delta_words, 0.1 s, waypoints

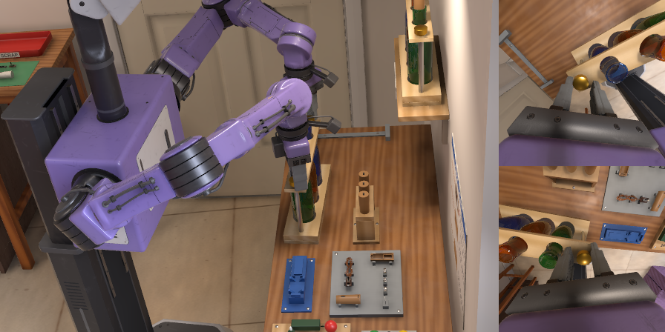R -39 1114 1426, 0 100 0, 17 0 -99, 34. L -12 1113 1659, 0 100 0, -76 0 -65, 34. Base. Camera 1288, -8 60 80, 99 13 0

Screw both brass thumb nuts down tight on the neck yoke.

R right 2 up 18 ccw 1 L right 1 up 19 away 1 tipaway 0 close 1 B500500500
